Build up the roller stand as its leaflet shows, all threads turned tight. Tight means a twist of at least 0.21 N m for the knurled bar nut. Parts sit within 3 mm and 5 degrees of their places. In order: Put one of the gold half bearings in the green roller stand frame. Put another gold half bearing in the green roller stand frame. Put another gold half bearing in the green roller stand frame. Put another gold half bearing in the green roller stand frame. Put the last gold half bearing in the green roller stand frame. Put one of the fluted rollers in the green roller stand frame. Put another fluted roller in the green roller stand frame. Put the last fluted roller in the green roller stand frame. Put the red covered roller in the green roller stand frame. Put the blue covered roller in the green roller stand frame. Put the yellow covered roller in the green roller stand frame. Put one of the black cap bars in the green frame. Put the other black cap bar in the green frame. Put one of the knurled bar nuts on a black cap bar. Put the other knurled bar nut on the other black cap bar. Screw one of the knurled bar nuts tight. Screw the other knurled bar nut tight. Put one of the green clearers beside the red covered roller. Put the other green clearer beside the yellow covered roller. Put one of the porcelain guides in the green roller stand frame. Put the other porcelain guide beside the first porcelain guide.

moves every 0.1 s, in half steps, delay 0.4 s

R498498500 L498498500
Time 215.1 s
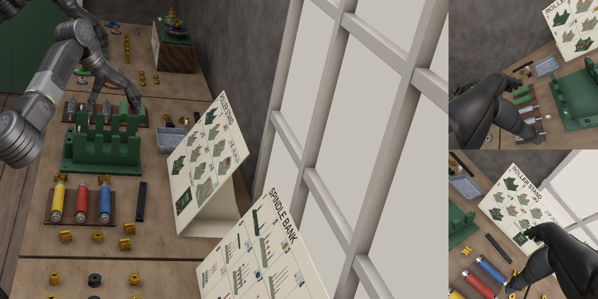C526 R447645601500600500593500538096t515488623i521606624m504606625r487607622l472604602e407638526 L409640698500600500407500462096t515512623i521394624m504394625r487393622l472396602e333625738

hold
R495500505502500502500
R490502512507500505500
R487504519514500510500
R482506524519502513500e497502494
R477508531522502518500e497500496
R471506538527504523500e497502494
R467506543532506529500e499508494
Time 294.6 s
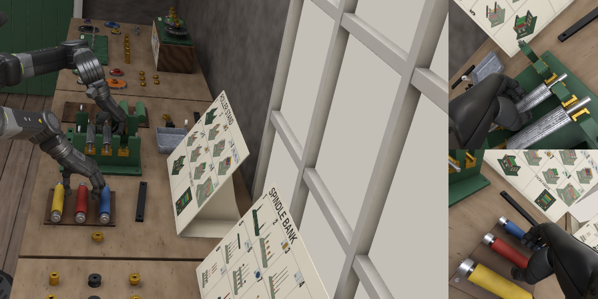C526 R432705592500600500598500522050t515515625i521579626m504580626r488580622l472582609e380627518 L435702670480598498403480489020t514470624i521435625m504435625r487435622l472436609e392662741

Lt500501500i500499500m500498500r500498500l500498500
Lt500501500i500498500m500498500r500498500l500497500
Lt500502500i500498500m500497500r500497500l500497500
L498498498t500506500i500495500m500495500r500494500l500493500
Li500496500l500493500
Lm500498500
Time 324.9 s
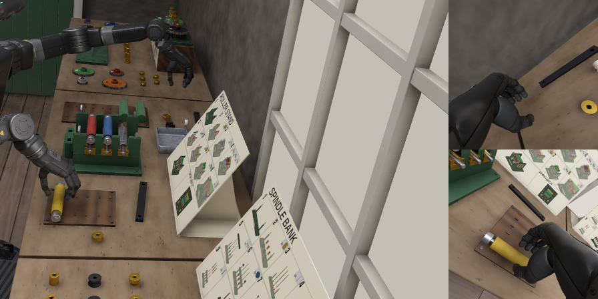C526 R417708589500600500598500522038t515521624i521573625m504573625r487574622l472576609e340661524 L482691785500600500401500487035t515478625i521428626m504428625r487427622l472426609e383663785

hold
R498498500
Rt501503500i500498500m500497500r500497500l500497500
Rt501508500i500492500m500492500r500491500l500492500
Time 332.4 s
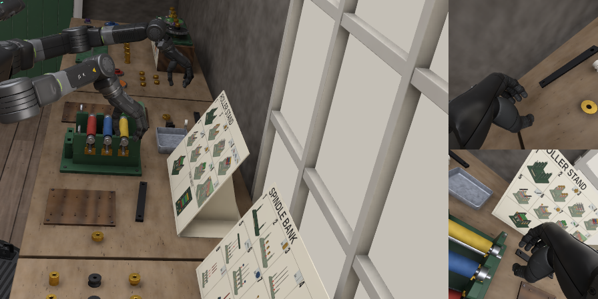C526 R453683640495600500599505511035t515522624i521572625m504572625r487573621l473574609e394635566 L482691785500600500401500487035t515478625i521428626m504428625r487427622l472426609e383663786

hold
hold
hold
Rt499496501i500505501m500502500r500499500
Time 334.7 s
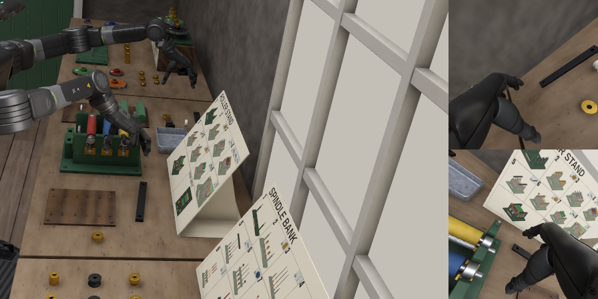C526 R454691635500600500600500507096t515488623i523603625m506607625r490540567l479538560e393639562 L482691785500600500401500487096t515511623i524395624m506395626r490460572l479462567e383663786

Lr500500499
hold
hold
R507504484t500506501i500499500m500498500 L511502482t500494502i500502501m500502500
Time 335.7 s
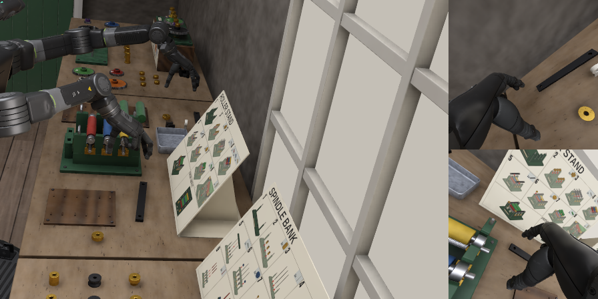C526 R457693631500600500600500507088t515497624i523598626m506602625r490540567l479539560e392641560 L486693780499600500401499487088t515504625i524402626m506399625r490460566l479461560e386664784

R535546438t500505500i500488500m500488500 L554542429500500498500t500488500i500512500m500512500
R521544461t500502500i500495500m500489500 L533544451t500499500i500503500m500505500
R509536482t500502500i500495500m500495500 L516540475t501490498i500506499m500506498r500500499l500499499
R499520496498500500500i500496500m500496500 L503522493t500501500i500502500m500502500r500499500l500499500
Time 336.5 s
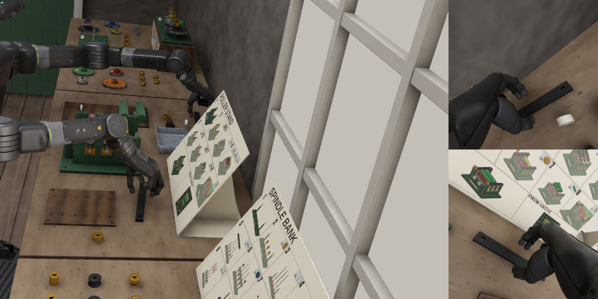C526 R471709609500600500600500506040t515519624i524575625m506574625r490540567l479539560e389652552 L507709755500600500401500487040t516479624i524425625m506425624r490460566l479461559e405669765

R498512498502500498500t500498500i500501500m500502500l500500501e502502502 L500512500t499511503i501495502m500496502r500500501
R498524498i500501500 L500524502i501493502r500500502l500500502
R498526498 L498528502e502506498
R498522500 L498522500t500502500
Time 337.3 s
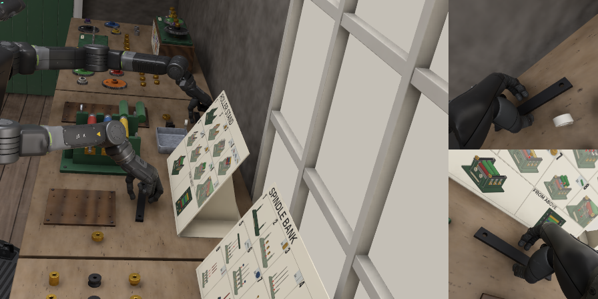C526 R471714609500600500600500506036t515521624i524572625m506572625r490540566l479539560e390654552 L507715755500600500401500487036t515478625i524428626m506428625r490460566l478461560e405671765

Rt500501500i500498500m500498500 Lt501497500i500503500m500503500
Rt500507500i500493500m500492500 Lt501492500i500509500m500508500
Rt500511500i500489500m500489500 Lt501488500i500513500m500512500
Ri500490500m500490500 Lt501493499i499505499m500503499
Rt500509500i500496500m500495500 Lt502475492i498512496m499511496r500500497l501500498
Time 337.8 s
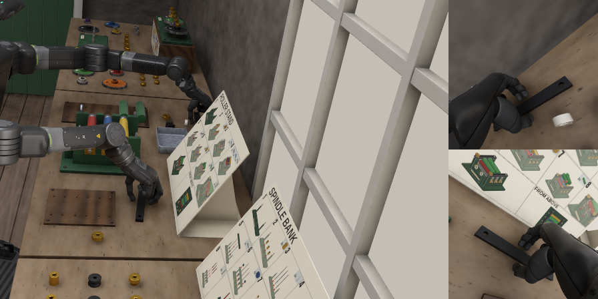C526 R471715609500600500600500506036t515522624i524572625m506572625r490540566l479539560e390654552 L507715755500600500401500487036t514478624i524428626m506428625r490460566l478461560e405671765

Rt499500500i499500500m501500500 Lt505462482i497519492m499518491
Rt501516494i499493497m500493496r500500499l500500498 Lt505459479i497521491m499520490r500500497l501500497
Rt503531487i498484494m499485492r500500497 Li497522491m499520490r500500497
R500498500500498500500t505538482i497481493m499482491l501500497 L498498498t505460479r500500497l501500498
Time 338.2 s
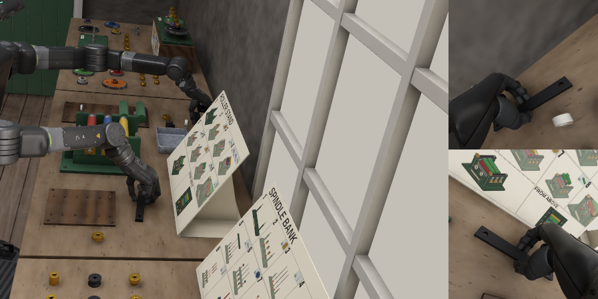C526 R471715609500600500600500506020t515528624i524563625m506563625r490540566l479539560e390654552 L507715755500600500401500487020t515471625i524436626m506436625r490460566l478461560e405671765

R498484500500496500500t505539481i497480492m499481491r500500497 L498482498500504500500t505462480i497521492r500500497l500500498
R496466503500492498500r500500497l501501497 L495462497500508500500t504464482i496519492m499518491r500500497l500500498
R488450510500480498500t504537482i497481492m498482491r500500497 L486434488500518498500t504467484i496517493m500517492l500500498
R479446520500468498500t504534484i495484493m498483491r500500497l500500498 L472416479500528498500t504469486i496516494m500515493r500499497l500499498
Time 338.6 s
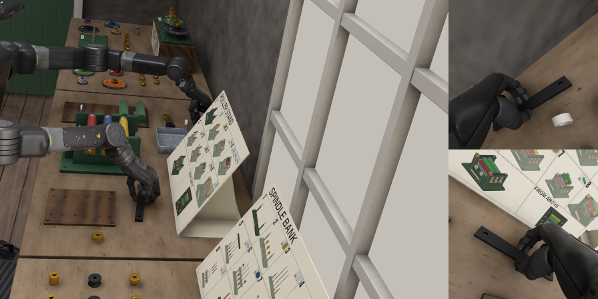C526 R471715609500600500600500506017t515530624i524562625m506562625r490540564l479539558e390654552 L507715755500600500401500487015t515468624i524438625m506437624r490460563l479460557e405671765

R475446527500462500500t504530486i495486494m498484492r500501497l500500498 L457416467500534498500t503471488m500514494l500499498
R473450530502460500500t504528488i497487495m498486493l500500498e496486499 L447428457500536500500t503472489i498515495l500499498
R473454532502460500500t504526490r500501498l500501498 L441440448500536502500t503473489i499515495r500499499
R473456532500460500500m499487494l500501498 L439446445500538502500t503474489i499514495m499513494l500499499
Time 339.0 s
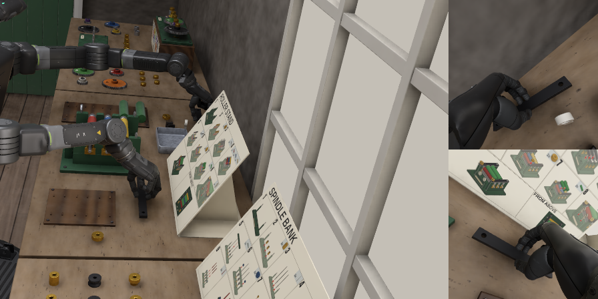C526 R471711610500600500599500514016t515531624i526561625m507562625r490540561l479540555e389653551 L506710754500600500400500493016t515468624i524437625m505437625r490460559l479460554e404669766

R472456534500460500500r499501499 L434452443500538500500t503474490r499499499
R470456534500460500500 L432458442500536500500r499499499e479490520
R470458534500460500500 L430462440500536500500t503473489r499498499e479490518
R470458534500460500500r500501499l500501499 L429464438498538500500
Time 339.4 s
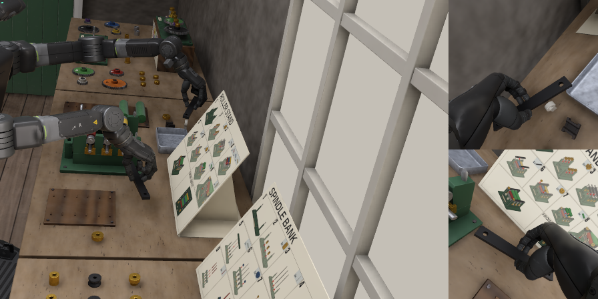C526 R466701616500600500591500541016t515531624i524562625m506562625r491541558l479540553e387650550 L496695746500600500402500518016t515468624i524437625m506437625r490459557l478459552e399665772

R470460534502460500500 L427466439498538502500
R468462537502460500500 L427472439500538502500
R468462537500460500500t503527489r500501500 L429474438500536502500
R468462537500460500500e519492525 L429474438498536500500
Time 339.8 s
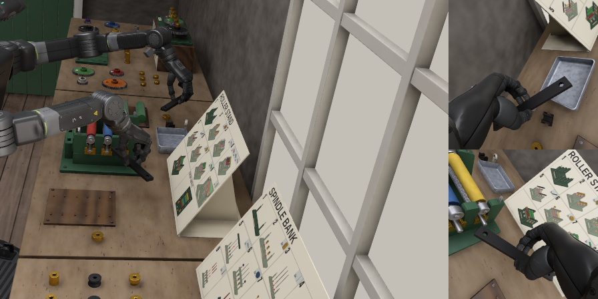C526 R460692623500600500576500566016t516531624i524562625m507562625r490542557l478541551e387649551 L483686734501600501410500544016t515469624i524438625m505437625r490458556l478458551e394663777

R468462537500460502500e519492527 L426476435498538500500t503472489i497515495m500514494
R466464537500460500500t503528489m499486494e519494527 L425478437500538500500
R467468539500460500500e522498530 L425482437500538502500
R467470539500460500500e522498532 L427484437500538502500
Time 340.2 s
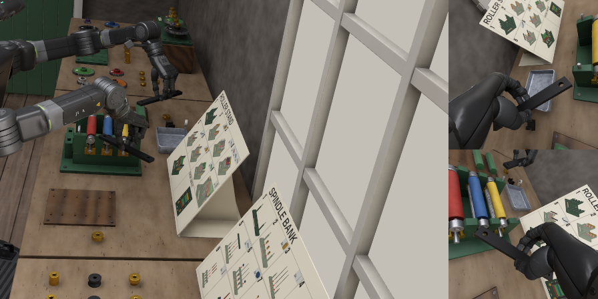C526 R454685631500600500554499584016t516531624i524562625m507562625r490543556l478542551e390649554 L468681722500600501425500566016t515469624i524437625m505437625r489457556l478458551e392663779

R465472539500460500500e520496533 L427486437498536502500
R463476542500460500500 L427488437498536500500
R465490541500462500500 L427494439500536500500t502473489m500513494
R468506537500464502500 L432500444500534500500e515498485
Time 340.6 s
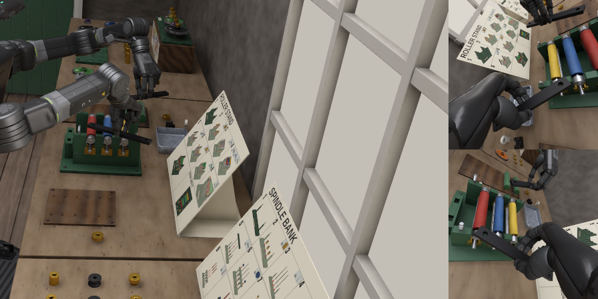C526 R447678639500600500526500596016t516531624i524562625m507562625r490543556l478542551e393647559 L453677709500600500446500584016t515469624i523437625m506437625r489457556l478458551e392662779

R480520522500472502500 L451512456500524500500
R491524508500482500500 L473518475500514502500i499514495
R496518501 L488514488500508502500
hold
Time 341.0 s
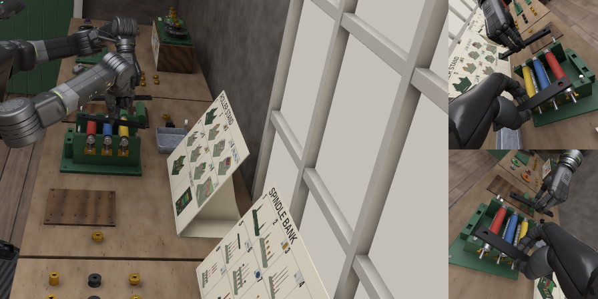C526 R441674648500600500498500600016t516531624i524562625m507562625r490543556l478542551e398647566 L438676696500600500470500595016t515469624i523437625m506437625r489457556l478458551e395662776

L496496499t503474490i498513495
Rt503527489
hold
hold
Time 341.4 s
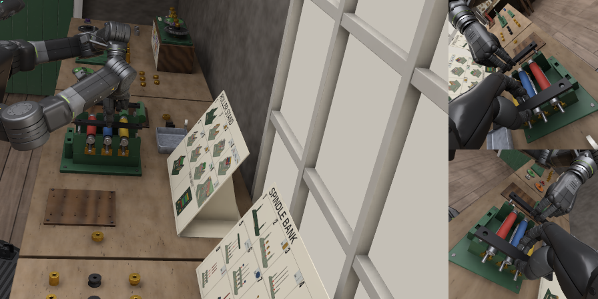C526 R438679651500600500483500599016t516531624i524562625m507562625r490543556l478542551e400650569 L431679690500600501483499599016t514469624i524438625m507437625r489457556l478458551e396663775

R498498498502500500500 L500494498498498500500
R496500499502498498500 L500492498496494499500
R496502499502498498500 L500492498496492499500
R498504498 L498494498498496498500
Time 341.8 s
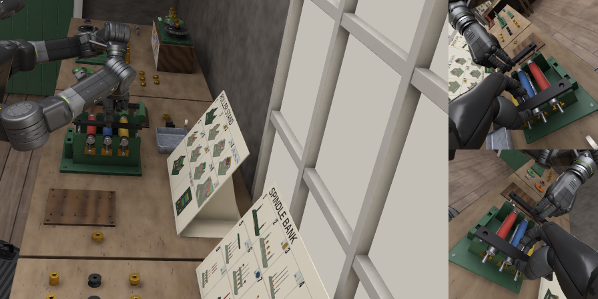C526 R438679651500600500483500599016t516531624i524562625m507562625r490543556l478542551e400650569 L431679690500600500483500599016t514469624i524438625m507437625r489457556l478458551e396663775

R498506498
R498508498 L498500498
R498508498 L498504498
R498508498 L498506500
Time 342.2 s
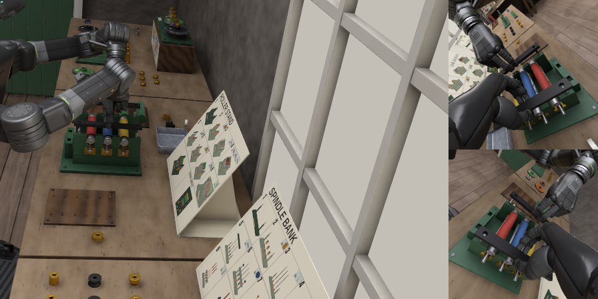C526 R438680652500600501482499598016t516531624i524562625m507562625r490543556l478542551e400651568 L432679690500600498480502598016t514469624i524438625m507437625r489457556l478458551e395663776

R498506498 L498506498
R498506498 L498508498
R497504496 L498508498
L498508498
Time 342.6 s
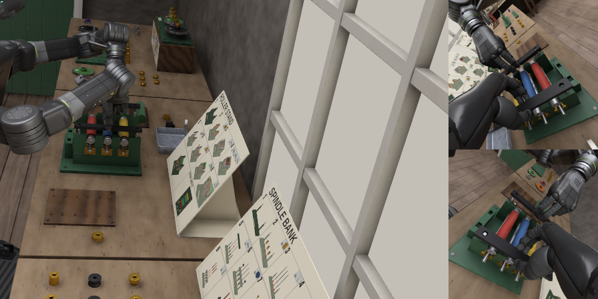C526 R438682652500600501482499598016t516531624i524562625m507562625r490543556l478542551e400652568 L432680690500600498480502598016t514469624i524438625m507437625r489457556l478458551e395664776

R498498498 L498506498
R496500501 L498504498
R496502501 L498502498
R497500496 L497500496
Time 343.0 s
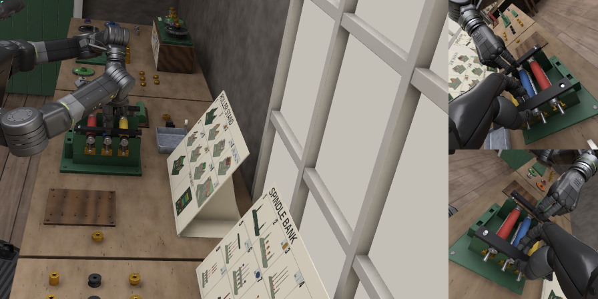C526 R438684651500600501482499598016t516531624i524562625m507562625r490543556l478542551e400654568 L432682690500600498480502598016t514469624i524438625m507437625r489457556l478458551e394665777

R499500496 L497500496
R498502498 L498502500
R498504500 L498502500
R498506498 L497500496
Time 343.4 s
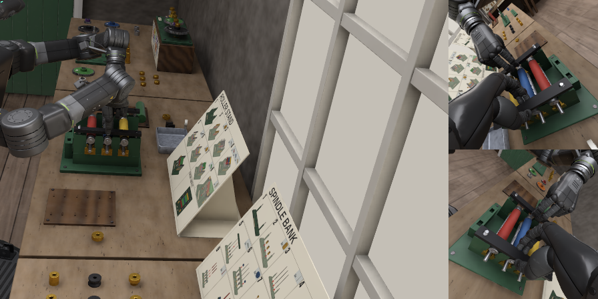C526 R438685652500600501482499598016t516531624i524562625m507562625r490543556l478542551e400654568 L432684690500600498480502598016t514469624i524438625m507437625r489457556l478458551e394666777

R498504498 L497500496
L498504498t504473489
L498504498
L498504498
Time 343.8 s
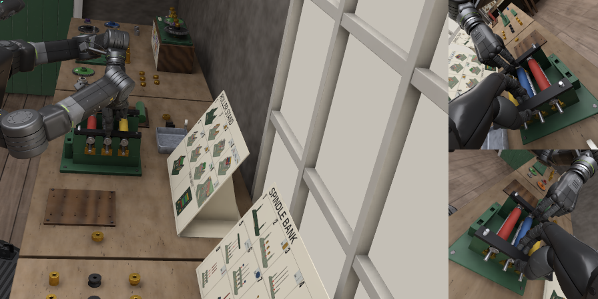C526 R438686652500600501482499598016t516531624i524562625m507562625r490543556l478542551e400655567 L432685690500600498480502598016t515469624i524438625m507437625r489457556l478458551e394666777

L498502498
hold
L498498498
R498498498
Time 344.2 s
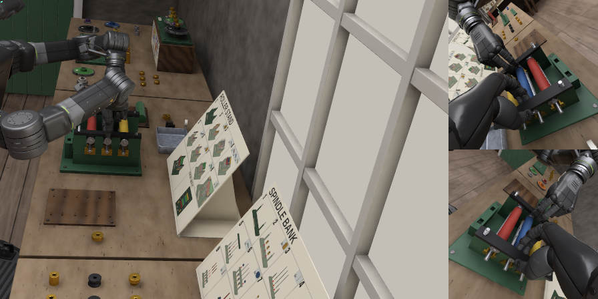C526 R438687652501600501482499598016t516531624i524562625m507562625r490543556l478542551e400655567 L432686690500600498480502598016t515469624i524438625m507437625r489457556l478458551e394667777

hold
R498500498t502514496i499493498m499493497 L498500498t502486496i499507498m499507498
Rt500501500i500499500m500499500e500494500 Lt500501500i500501500m500501500
Rt500499500i500501500m500501500 Li500499500m500499500
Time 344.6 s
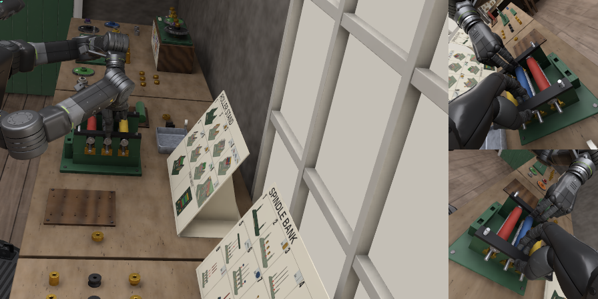C526 R438687652501600501482499598016t516531624i524562625m507562625r490543556l478542551e400655567 L432687690500600498480502598016t515469624i524438625m507437625r489457556l478458551e394667777

Rt500499500i500502500m500502500 Lt500501500i500498500m500498500
Rt500499500i500502500m500502500 L498498500t500501500i500498500m500498500
Rt500498500i500503500m500503500 Lt500502500i500497500m500497500
Rt500492500i500508500m500508500r500498503l500499503 Lt500508500i500492500m500492500r500502504l501502502
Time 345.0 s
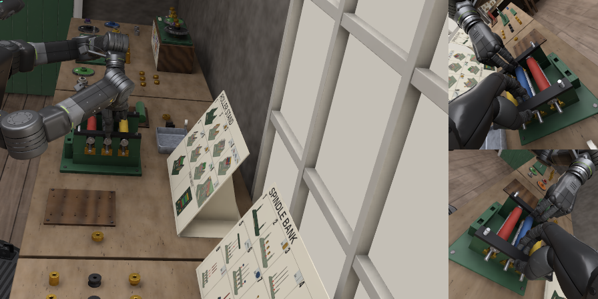C526 R438687652501600501482499598018t516529624i524562625m507562625r490543556l478542551e400655567 L432687690501600498480502598018t515470624i524437625m506437625r489457556l478458551e394667777

Rt500494500r500497504 Li500493500m500494500r500501503l501502503
Rr500498506l501498506 Lt501505500r500502507l501502506
Rr500500504l500499503 Lm500499500r500500504
R498486498r500500503l501498503 L498488498r500500504
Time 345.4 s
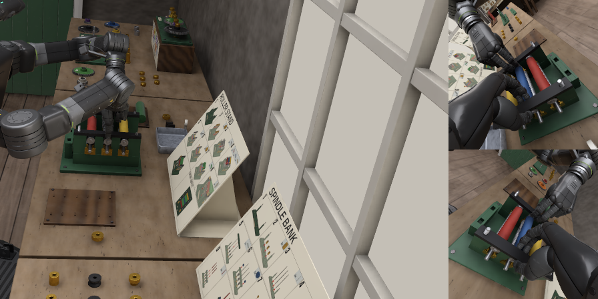C526 R438688651500600501482499598023t516527624i524565625m507565625r490543556l478542551e400654567 L432687690500600498480502598022t514472624i524435625m506434625r489457556l478458551e394668777

R498466498r500500502l501499503 L498472498r500500502l500500502
R500460478500504500500r500500502 L507464513500494500500r500500502l500500502e496480503
R505472438500510500500r500500502 L523468536500482500500
R510490404500516500500r500500502l500500501 L538484560500472500500r500501501
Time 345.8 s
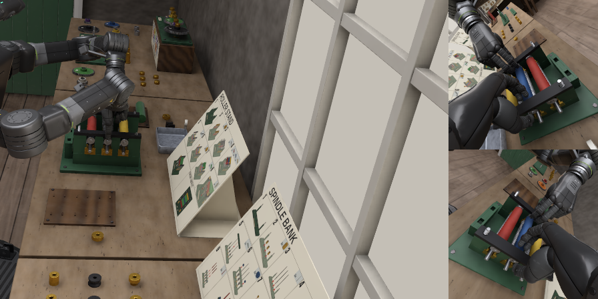C526 R438688651500600501482499598036t516522624i524572625m507572625r490541562l478540556e400654567 L432687690500600498480502598036t515479624i524428625m506428625r490459562l479461557e394668777

R511506388500518500500e456514431 L547502575500468500500
R513516386500518500500e453514434 L553516584502466500500r500501501
R513520386500518500500e452516440 L555520585502466500500
R511522388500518500500e453520446 L553522584502466500500
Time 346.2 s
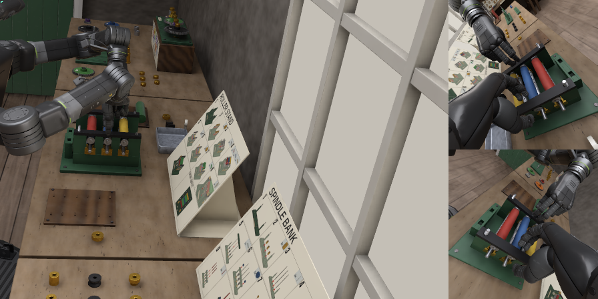C526 R439681646501600501486499599036t516521624i524572625m507572625r490541565l479539559e398652564 L434682693501600498474503597036t515479624i524428625m506428625r490459565l478461559e392664778

R511526388498516500500e452516452 L552526582502464500500
R511528388498516500500 L552528580502464500500
R512526390500518500500 L552526582502466500500
R512530390500518500500 L550530582500466500500
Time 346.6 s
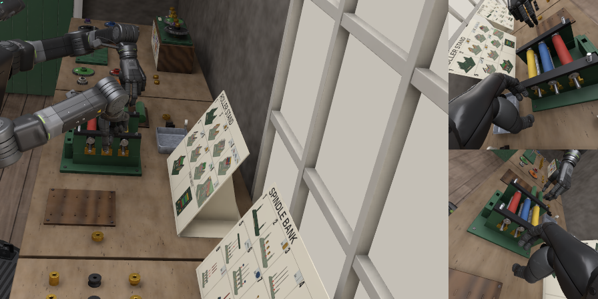C526 R442684623501600501499499600036t516521624i524572625m507572625r490540566l479539559e388655550 L445684710501600498452502588036t515479624i524428625m506428625r490460566l478461559e385666784

R512530390498518500500 L552532582500464500500
R512532390498518500500e472512479 L552534580502464500500
R512534392500518500500e474508482 L550536580502466500500
R512538394500518500500 L548538579502466500500
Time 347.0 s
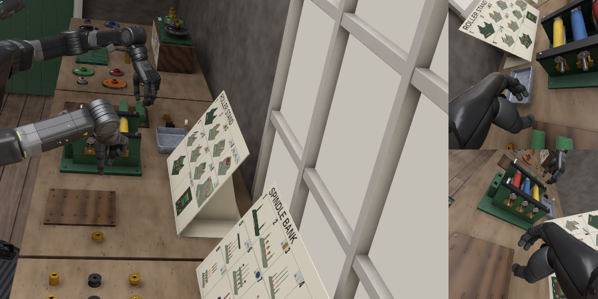C526 R444690600501600501511499599036t516521624i524572625m507572625r490540566l479539559e378659541 L456690727500600499431501573036t515479624i524428625m506428625r490460566l478461559e380667788

R511542398498516500500 L544540573502466500500
R509542417498514500500 L535542554502474500500
R504542448500510500500 L520540531500484500500
R501532475 L509528513500490500500
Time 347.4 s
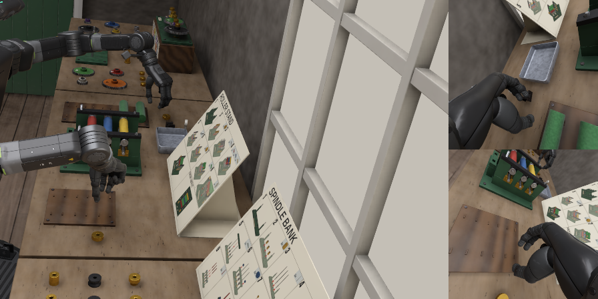C526 R447697577500600501524499597036t516521624i524572625m507572625r490540566l479539559e371662535 L467698745500600499415500553036t515479624i524428625m506428625r490460566l478461559e378669788

R499514492 L501512504
hold
hold
hold
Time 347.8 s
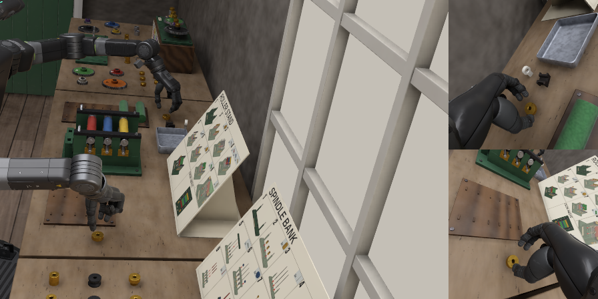C526 R450707559500600501534499594036t516521624i524572625m507572625r490540566l479539559e368666534 L475707756500600500407500536036t515479624i524428625m506428625r490460566l478461559e379671788

hold
hold
hold
hold
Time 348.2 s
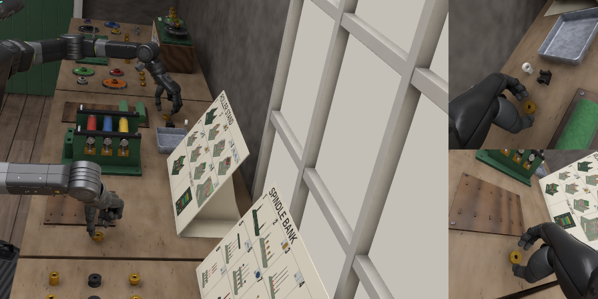C526 R450709558500600501534499594036t516521624i524572625m507572625r490540566l479539559e368667534 L475709757499600500406500534036t515479624i524428625m506428625r490460566l478461559e379671788

R498510502498502500500t499497500i499503500m500503500 L500510502500502498500t500503500i500497500m500497500
R498524502 L505522503e502500500
R498530500e500506500 L503528504
R498524498t500499500i500501500 L500522500
R498510498 L498514500
hold
L498498500
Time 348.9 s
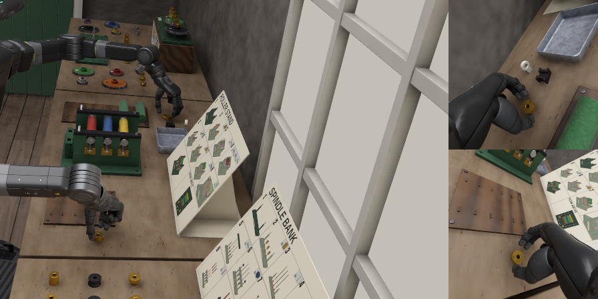C526 R450712559500600500535500594041t515519624i523575625m507575625r490540566l479539559e368668534 L476712757500600500406500535041t515481624i524425626m507425625r490460566l478461559e379672788

hold
Rt500503500i500498500m499497500 Lt500497500i500503500m500503500
Rt500508500i500492500m499491500 Lt500491500i500509500m500509500
Rt500508500i500491500m500492500 Lt500497500i500503500m500503500
Rt501511498i500495499m500495498r500500499l500501499 Lt501487498i499506499m500505498r500500499l501500499
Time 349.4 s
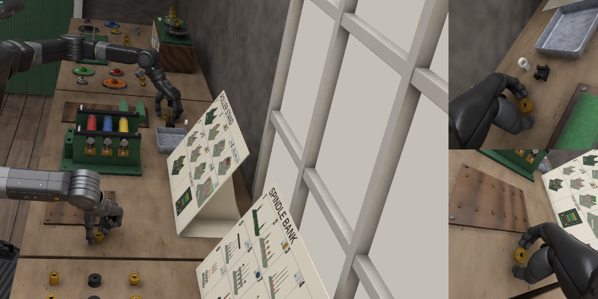C526 R450715558500600500535500594042t515519624i523575625m507575625r490540566l479539559e368668534 L476715758500600500406500535042t515482624i524425626m507425625r490460566l478461559e379672788

Rt500499500i500499500m500498500r500499500l500501500 Lt500499500i500503500m500503500r500500501l501500500
Rt500501500i500499500m500499500 Lt500498500i500505500m500504500
Rt501517496i499490498m500490497r500500499l500500499 Lt500496499i500503499m500501499r500500501
R498498500t504533487i498483495m499483493r500500497l500500497 Lt502477493i498509497m499508497r500500497l500500498
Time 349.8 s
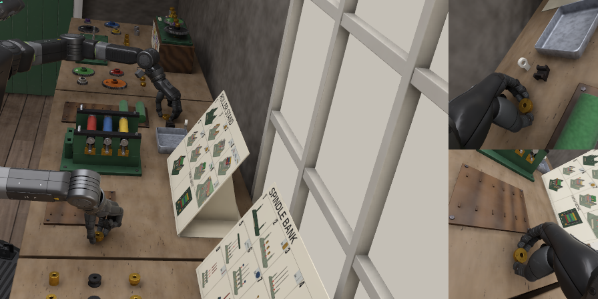C526 R450715558500600500535500594027t515526624i523567625m506567625r490540566l479539559e368668534 L476715758500600500406500535031t515476624i524430626m507430625r490460566l478461559e379672788

Rt503528489i498486495m499486494l501500497 Lt504462483i497516494m499515493
Ri498485495m500485494r500500497 Lt505461481i497519493m499518492r500500497l501500497
R498496500t502525491r500500497l501501498 L498494498t504463482i497522492m500519491r500500497
R498490500t502524492i498486496m500487495l500500498 L498480498500498500500t504465484m500519492r500500497l501499498
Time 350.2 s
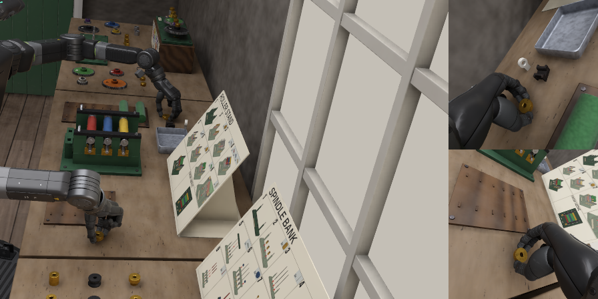C526 R450715559500600500535500594022t515528624i524566625m506565625r490540565l478540558e368668534 L476715758500600500406500535024t515473624i524434625m506433624r490460566l479461559e379672788

R498480500t502523492i498487496m499488495r500500497l500500498 L497462494500496500500t503467485i498520493m500517493r500500497l500500498
R498468500500496498500t502521493i498489497m499489496l500500498 L488448472502486500500t503469487i498518494m499515494r500500497l500500498
R496460503500492498500t501519494i498490497m500490496r500501497l500501498 L479442443502476500500t502472489i498515495m499513495l500500498
R495452507500486500500t501518494l500501498 L471444422500470500500t502475491i498514496m499512496r500499497l500499498
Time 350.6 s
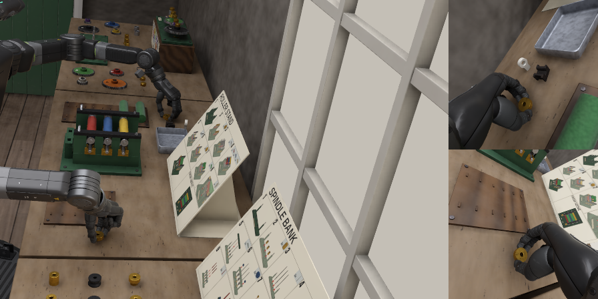C526 R450715559500600500535500594021t515529624i524565625m507565625r490540561l479540555e368668534 L476714757500600500406500535020t516469623i523433625m506434624r490460562l479461556e379672788

R494446513500482500500t501519494 L467450413500468500500t502477492i498513496m500511496l500499498
R495442517500480500500i499490497r499501499l500501499 L466456407500466500500t502479492i498512496m500510496
R494442522500478500500l500501499 L466458407500466500500t501480493i498511497r500499499l500499499
R494448522500480500500 L467462411498468500500
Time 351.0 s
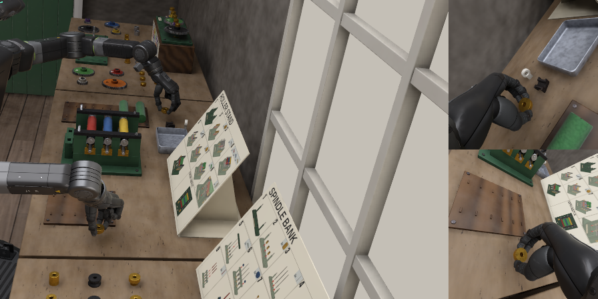C526 R449708559500600499532500595022t515528624i524565625m506565625r490540558l479541553e368667534 L473704750500600500403500523021t516470624i524434625m506434624r490460559l479460553e379670788

R494458520500484500500t502520494i498490497r500502499e517478513 L469466414498470500500t501479493r500499499l500499499e552482462
R494468513500490500500 L475474432500476500500i499512497r499499499e546482463
R494476509500492500500t502521493i498489497 L481482453500482500500e535486469
R495486507 L489490476
